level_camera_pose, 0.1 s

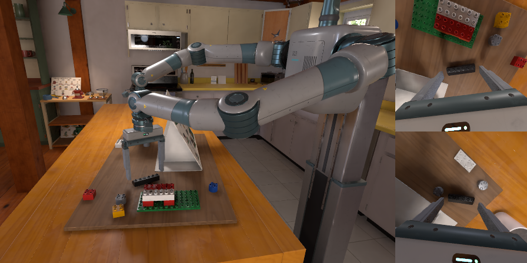R -286 395 1181, 0 100 0, -61 0 79, 106. L -178 416 756, 0 100 0, -84 0 -55, 112. Base. Camera 1430, 1 32 95, 100 -3 0
R429599545500600500439500579106 L455604439500600500416500445112 B500500500

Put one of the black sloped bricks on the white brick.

L456609439500600500416500446112
